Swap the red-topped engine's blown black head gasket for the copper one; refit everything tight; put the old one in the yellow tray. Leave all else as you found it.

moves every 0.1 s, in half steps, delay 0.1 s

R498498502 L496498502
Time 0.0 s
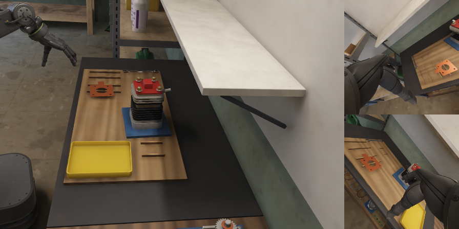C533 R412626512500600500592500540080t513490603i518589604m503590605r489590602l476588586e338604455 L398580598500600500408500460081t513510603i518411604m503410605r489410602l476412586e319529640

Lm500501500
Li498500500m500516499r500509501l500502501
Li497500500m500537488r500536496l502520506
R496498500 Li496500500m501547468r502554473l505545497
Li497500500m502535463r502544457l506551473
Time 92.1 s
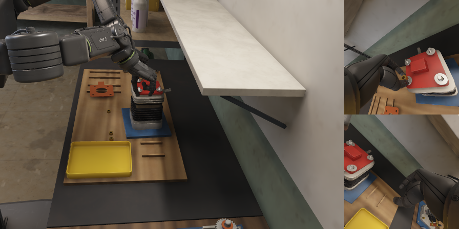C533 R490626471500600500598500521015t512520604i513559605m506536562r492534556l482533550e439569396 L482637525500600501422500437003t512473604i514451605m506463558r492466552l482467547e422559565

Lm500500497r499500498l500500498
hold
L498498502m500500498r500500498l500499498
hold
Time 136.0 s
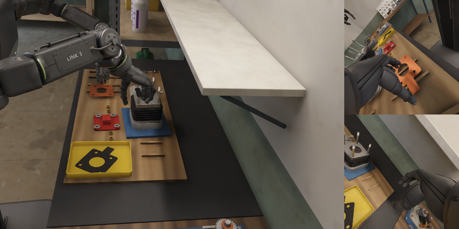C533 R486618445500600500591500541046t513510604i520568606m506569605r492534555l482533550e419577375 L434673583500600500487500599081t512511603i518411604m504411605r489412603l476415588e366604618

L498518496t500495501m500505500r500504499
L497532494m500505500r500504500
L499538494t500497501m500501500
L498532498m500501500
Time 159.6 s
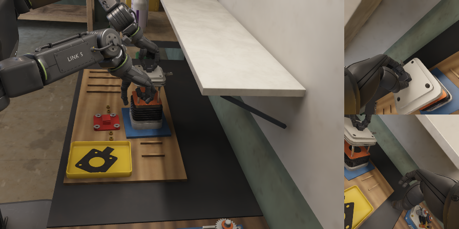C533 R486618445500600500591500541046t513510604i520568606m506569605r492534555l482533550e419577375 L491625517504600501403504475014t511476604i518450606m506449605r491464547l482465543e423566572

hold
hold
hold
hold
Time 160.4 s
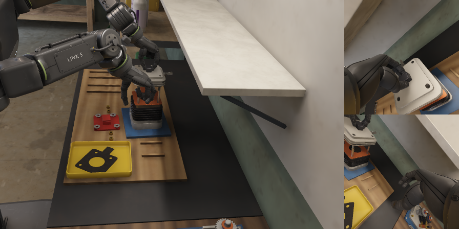C533 R486618445500600500591500541046t513510604i520568606m506569605r492534555l482533550e419577375 L491625518504600501403504475014t512477604i520450606m506449605r491464547l482465543e422566572

Li498513495
hold
hold
L496496502498498498500
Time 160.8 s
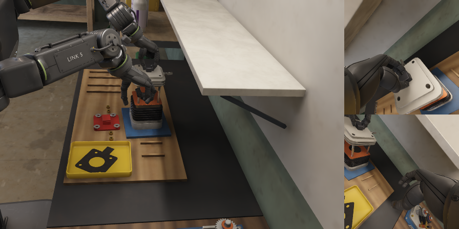C533 R486618445500600500591500541046t513510604i520568606m506569605r492534555l482533550e419577375 L491625518504600501403504475014t512477604i522450606m506449605r491464547l482465543e422566572

L496500502496496498500
L496504502
L496506502
L496506502498500498500
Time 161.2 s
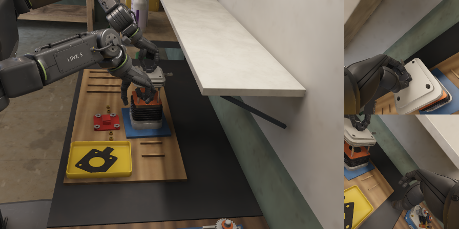C533 R486618445500600500591500541046t513510604i520568606m506569605r492534555l482533550e419577375 L491627518504600500404504473014t512476604i522450606m506449605r491464547l482465543e423567573

L496506502
hold
hold
Lt505471487i496512495
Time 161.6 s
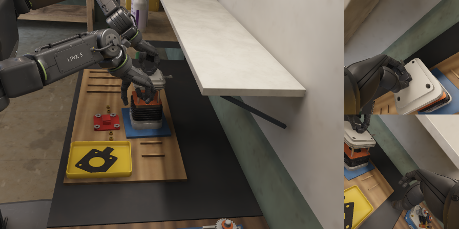C533 R486618445500600500591500541046t513510604i520568606m506569605r492534555l482533550e419577375 L491629518505600499404505473014t512477604i522450606m506449605r491464547l482465543e423568573

hold
hold
L496506502i497514494
L496520502
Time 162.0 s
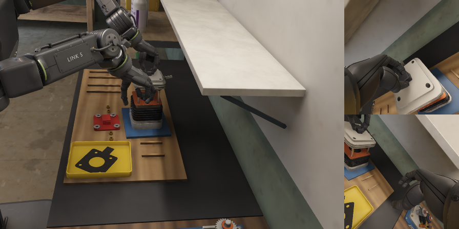C533 R486618445500600500591500541046t513510604i520568606m506569605r492534555l482533550e419577375 L491629518505600499404505473014t512476604i520450606m506449605r491464547l482465543e423569573

L496530502
L496530502
L496532502e509518493
L496530502e507516495
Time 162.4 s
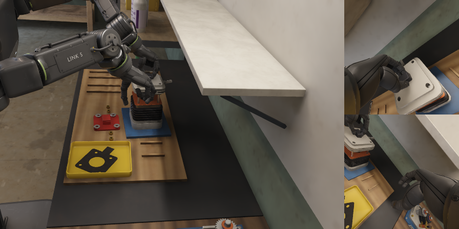C533 R486618445500600500591500541046t513510604i520568606m506569605r492534555l482533550e419577375 L491636518505600499404505473014t512476604i520450606m506449605r491464547l482465543e424572573

L496528502e507516495
L496520502e507516495
L496514502e504512496
L496508502e505508494
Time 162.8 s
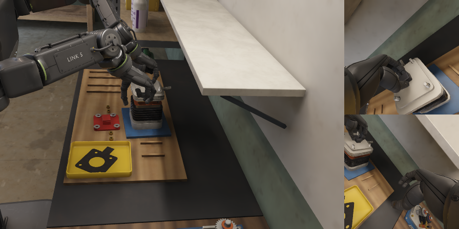C533 R486618445500600500591500541046t513510604i520568606m506569605r492534555l482533550e419577375 L491641517505600499404505473014t512476604i520450606m506449605r491464547l482465543e425575572

L496502502e502504496
L496502502t504478492i498511496m499511495e502502496
Lt501492498i500504499m499504499
Lt500501500i500499500m500499500
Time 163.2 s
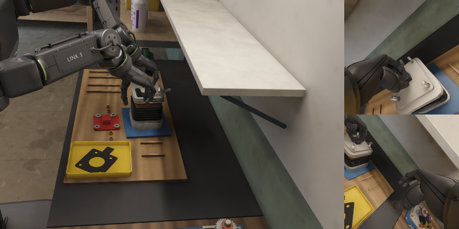C533 R486618445500600500591500541046t513510604i520568606m506569605r492534555l482533550e419576375 L491643517506600499404505473014t512477604i520450606m506449605r491464547l482465543e425575572

Lt500501500i500499500m500499500
Lt500502500i499498500m500498500
Lt500502500i500498500
Lt500505499i500493499m500494499r500501501l500500501
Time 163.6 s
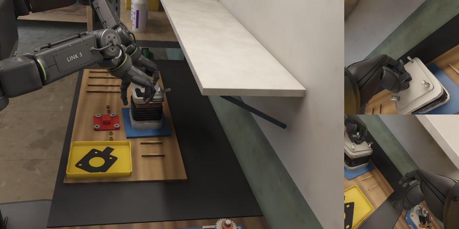C533 R486618445500600500591500541046t513510604i520568606m506569605r492534555l482533550e419576375 L491643517505600499404505473020t512479604i520447606m506446606r491464547l482465543e425576572

Lt501509500i500489499m500489499r500501504l500501503
Li500489499m500489499r500501503
Lt500504501i500493500m500493500r500502503l501501504
Lr500501504
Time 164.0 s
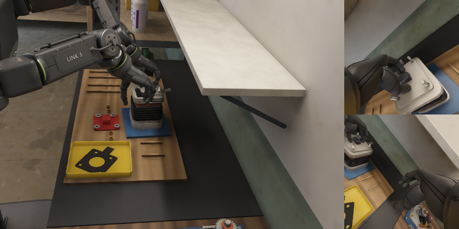C533 R486618445500600500591500541046t513510604i520568606m506569605r492534555l482533550e419576375 L491643517505600499404505473039t513487604i520435605m506435605r491466551l482466546e425576572

Ll501501503
Lr500499503
Lr500500502
Ll500500501
Lt500500499
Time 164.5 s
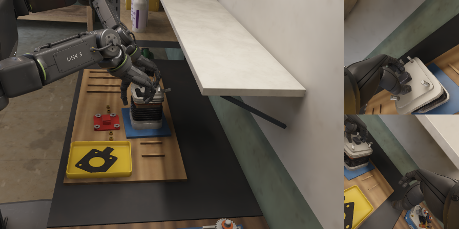C533 R486618445500600500591500541046t513510604i520568606m506569605r492534555l482533550e419576375 L491643517505600499404505473040t512487604i520435605m506435605r492466555l482467550e425576572

hold
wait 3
L498476502t500500501
L496452504
L488440517500502500500
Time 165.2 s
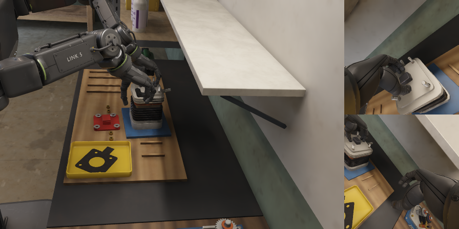C533 R486618445500600500591500541046t513510604i520568606m506569605r492534555l482533550e419576375 L491638518505600499404505473040t512487605i520435605m506435605r492466555l482467550e425574572

L477444532500504502500
L460464560502508502500e460472558
R495500506 L445482583502510502500
R488510521500502500500 L436496598502512504500
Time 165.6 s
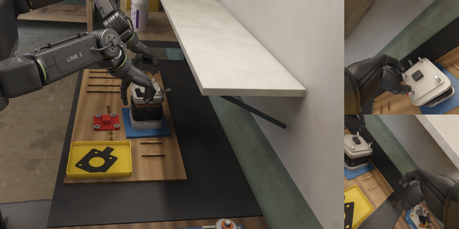C533 R486618445500600500591500541046t513510604i520568606m506569605r492534555l482533550e419577375 L484632529504600500403504478040t512487605i520435605m506435605r492466555l482467550e418569582

R476524538500504500500 L433500602500512504500
R464540561500508500500 L433502604502514504500e416504592
R454554578500510500500 L433502602502514504500e409506585
R447562589500512500500 L434500600501512506500e406510577
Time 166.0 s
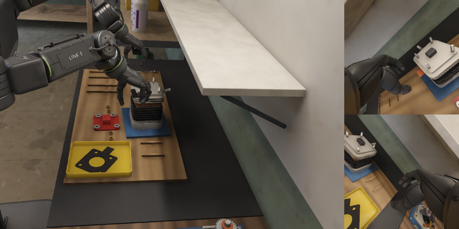C533 R481624455500600500593500537046t513510604i520568606m506569605r492534555l482533550e423575379 L473632545503600500401503485040t512487605i520435605m506435605r492466555l482467550e403569600

R444564593500512500500 L438500592501510506500e407518569
R444562595500510500500 L450500573502508504500e425516551
R444564593500510500500 L465502551500506502500e447510531
R445564591502512500500 L481500526500504502500e470506517
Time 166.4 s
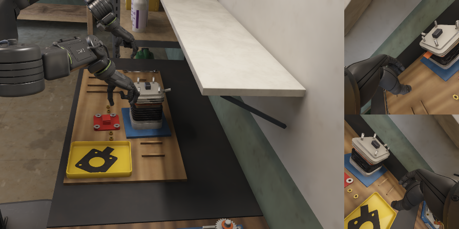C533 R471636472500600499595500531046t513510604i520568606m506569605r492534555l482533550e437572392 L464632559501600500400501491040t512487605i520435605m506435605r492466555l482467550e388572610

R445566591502512500500 L491500511
R449566591502512500500e572516624
R449568591502510500500e562512639
R455572590502508500500e549506648
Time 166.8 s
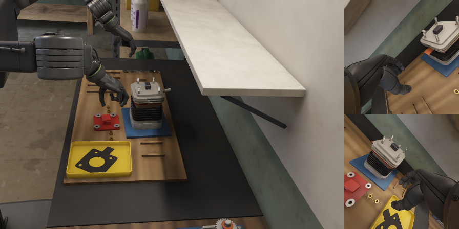C533 R461649488500600500597501524046t513510604i520568606m506569605r492534555l482533550e450574414 L463633560500600500400500492040t512487605i520435605m506435605r492466555l482467550e386573611

R459574588500506498500e537516649
R467578587e526528641
R474578582e516544622
R481568566502500500500e507548593
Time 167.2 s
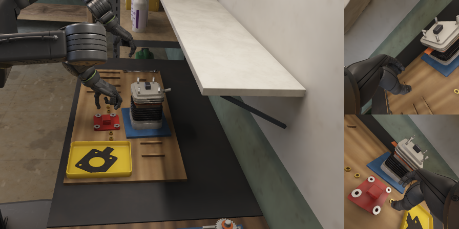C533 R455663505500600499598500521046t513510604i520568606m506569605r492534555l482533550e455578441 L463633561500600500400500492040t512487605i520435605m506435605r492466555l482467550e386573611

R485550549
R491528525 L498498496
hold
hold
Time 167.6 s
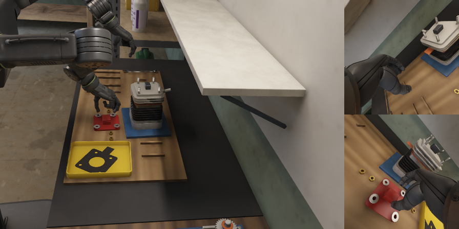C533 R453670511500600500598500521046t513510604i520568606m506569605r492534555l482533550e456584449 L463633561500600500400500492040t512487605i520435605m506435605r492466555l482467550e386573611

hold
hold
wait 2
R500498496 L498498496
R503500494 L501498494
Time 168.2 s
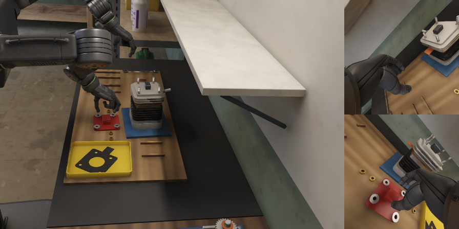C533 R454670511500600500598500521046t513510604i520568606m506569605r492534555l482533550e456584449 L463633561500600500400500492040t512487605i520435605m506435605r492466555l482467550e386573611

hold
hold
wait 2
Lt500501500i499498501m499501500
Lt500506500i498492501m499510496
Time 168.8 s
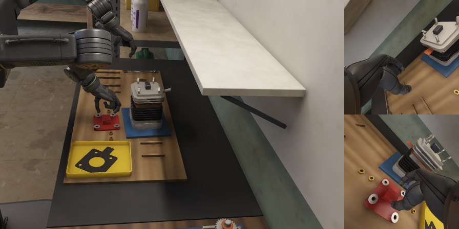C533 R454670511500600500598500521046t513510604i520568606m506569605r492534555l482533550e456584448 L463633560500600500400500492040t512487605i520434606m506435605r492466555l482467550e387573610

Lt500514500i496484500m499524480
Lt500520499i495481498m500527465
Lt500518498i495485498m499516465
hold
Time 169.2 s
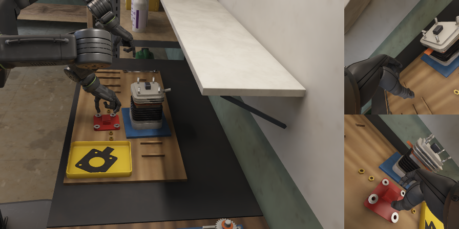C533 R454670511500600500598500521046t513510604i520568606m506569605r492534555l482533550e456584448 L463633560500600500400500492058t512508604i514412604m504463568r492466555l482467550e387573610

Li498497499m501501492
Lm501500497
hold
Lm500500499
Rt500501500i500499500m500499500
R498510498t500502500
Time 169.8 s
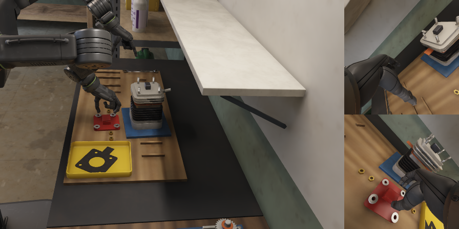C533 R454670511500600500598500521046t513510604i520568606m506569605r492534555l482533550e456584448 L463633560500600500400500492061t512511603i513411604m505463563r492466555l482467550e387573610

R498530498t500509499i499496499m500496499r500500499l501500499
R496546498t500503500i500498500m500497500r500499500l501500500
R496550498t500507499i499496499m500496499r500500499e501536510
R496538496t500498500i500500501m499500500r500500501e499528512
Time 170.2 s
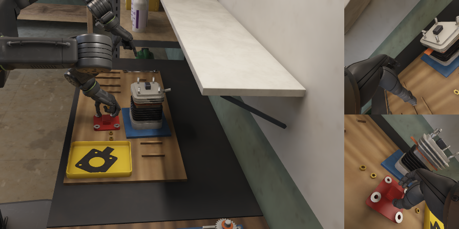C533 R454677511500600500598500521037t513515604i520565605m506565605r492533555l483533550e456590449 L463633560500600500400500492061t512511603i513411604m505463563r492466555l482467550e387573610

R498520496i500501500
Rm500501500
Rt500499501i500499500
Rt500504500i500495500m500496500
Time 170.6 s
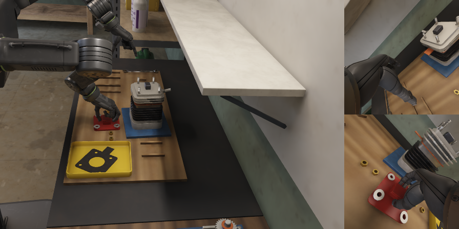C533 R454680511500600500598500521039t513513604i520566605m505566605r492534556l483533550e456591450 L463633560500600500400500492061t512511603i513411604m505463563r492466555l482467550e387573610

Rt500505500
Rt500505500i500495500m500496500
Rt500504500i500495500m500496500
Rt500504500i500495500m500496500
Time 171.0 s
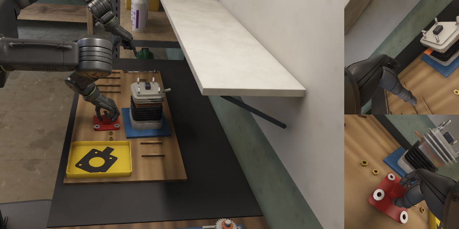C533 R454680511500600500598500521029t513518604i520559605m505561605r492534556l483533550e456591450 L463633560500600500400500492061t512511603i513411604m505463563r492466555l482467550e387573610

Rt500499500i500497500m500496500
Ri500500499m500496500
Rt500507499i500496499m500498500r500500499
Rt501518496i499492498m500496498r500500498l500500498
Rt502526492i499488497m500492496r500500497
R498492498m500491496
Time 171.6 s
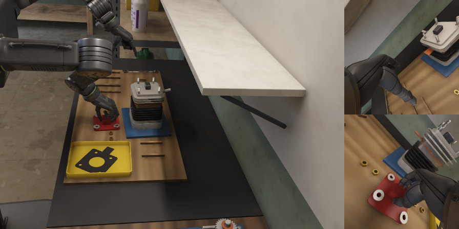C533 R454680511500600500598500521025t512520604i520557605m505558605r492534555l482533549e456591450 L463633560500600500400500492061t512511603i513411604m505463563r492466555l482467550e387573610

R498484498i498487496m500489496r500500498l501500498
R498474498r500500498
R498470498t503523492r500500498l500500498
R498474498r500500498l500500498
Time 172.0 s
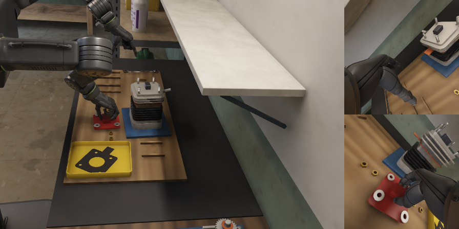C533 R454677511500600500598500521024t512521604i520557605m506558605r492534552l483533547e456589449 L464633560500600500400500492061t512511603i513411604m505463563r492466555l482467550e387573610

hold
Rr500500498l500500498
hold
hold
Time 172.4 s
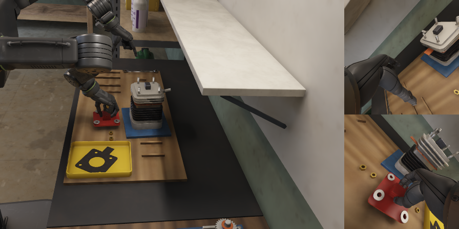C533 R454675511500600500598500521024t512521604i520558605m506558605r492533549l482533544e456588449 L463633560500600500400500492061t512511603i513411604m505463563r492466555l482467550e387573610

R502472498m499489496r500501498l500501499
R504442496e497458486
R508408497e494424477
R509388495e482392484
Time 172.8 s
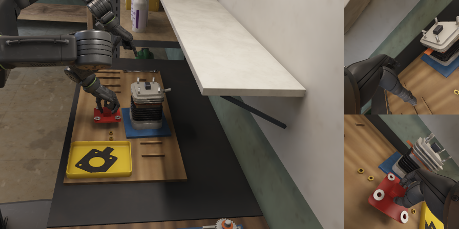C533 R455667510500600500598500521024t512521604i520558605m505558605r492534548l482534543e455581447 L464633560500600500400500492061t512511603i513411604m505463563r492466555l482467550e387573610

R511374495r499501499l500501500e474384477
R513370495e471398465
R523372494e470416455
R537382490e471432449 L498500496
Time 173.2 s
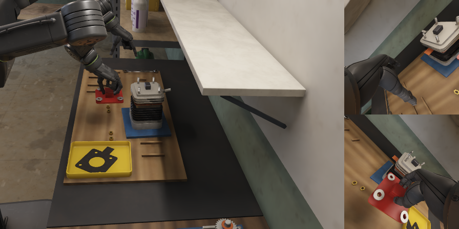C533 R458644510500600500598500521024t513521604i520558605m505558605r491535547l482535543e451562441 L463633560500600500400500492061t512511603i513411604m505463563r492466555l482467550e387573610

R564404482e477456445
R587428479e485478448
R587456479500498498500
R572478481e505516472
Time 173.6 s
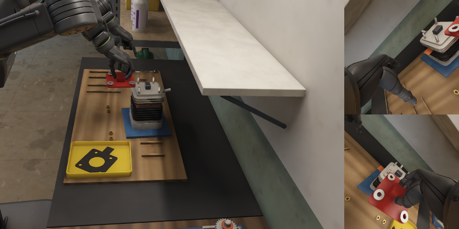C533 R471630507500600500598500521024t513521604i520558605m505558605r491535547l482535543e447556432 L463633560500600500400500492061t512511603i513411604m505463563r492466555l482467550e387573610

R541492488e508520485
R517498494
hold
hold
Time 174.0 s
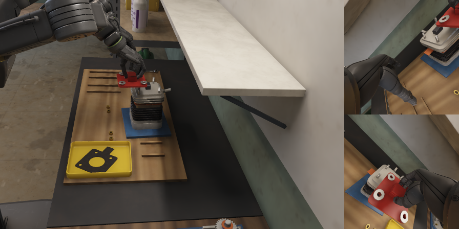C533 R477629506501600500598499522024t513521604i520558605m505558605r491535547l482535543e448559429 L464633560500600500400500492061t512511603i513411604m505463563r492466555l482467550e387573610

hold
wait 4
R496498500
hold
hold
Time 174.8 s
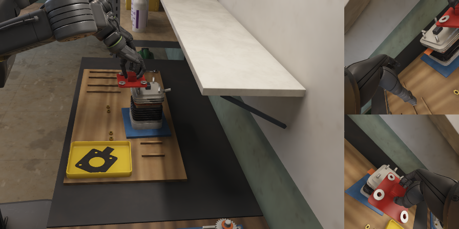C533 R477629506501600500598499522024t513521604i520558605m505558605r491535547l482535543e448559429 L463633560500600500400500492061t512511603i513411604m505463563r492466555l482467550e387573610

hold
R515498512
R534500526502502500500
R549500537
R554502542
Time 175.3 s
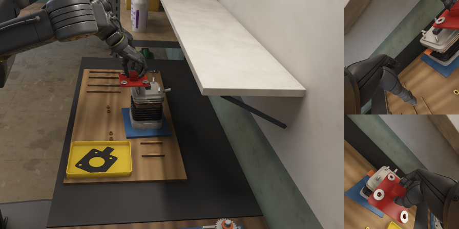C533 R482629510500600500598500521024t513521604i520558605m505558605r491535547l482535543e450561433 L463633560500600500400500492061t512511603i513411604m505463563r492466555l482467550e387573610

R548504539504502498500
R539506532
R524510519e506514525
R511514507e504510517
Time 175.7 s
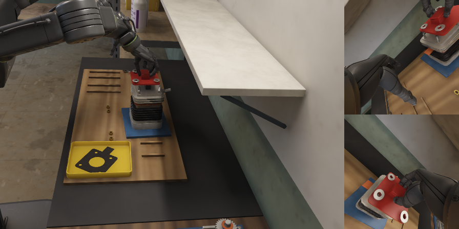C533 R490631517501600502598499520024t513521604i520558605m505558605r491535547l482535543e451564439 L464633560500600500400500492061t512511603i513411604m505463563r492466555l482467550e387573610

R502512500e503508508
Re502504504
L498498498
hold
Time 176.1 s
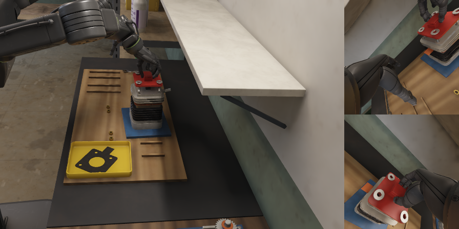C533 R490633517501600502598499520024t513521604i520558605m505558605r491535547l482535543e452565440 L463633560500600500400500492061t512511603i513411604m505463563r492466555l482467550e387573610

hold
R498500498
R498504498
R498508498
R498510498
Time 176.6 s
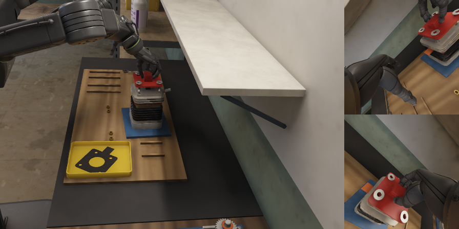C533 R490634517501600502598499520024t513521604i520558605m505558605r491535547l482535543e452565440 L464633560500600500400500492061t512511603i513411604m505463563r492466555l482467550e387573610

R498510498
R498510498
R498508498
hold
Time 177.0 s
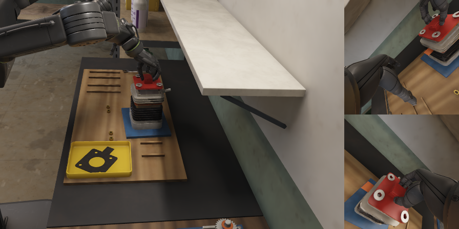C533 R491636517501600502598499520024t512521604i520558605m505558605r491535547l482535543e452566441 L464633560500600500400500492061t512511603i513411604m505463563r492466555l482467550e387573610

R496500498
hold
hold
R496506498t504523493i499487497r500501500 L484512478t500494502i499510502
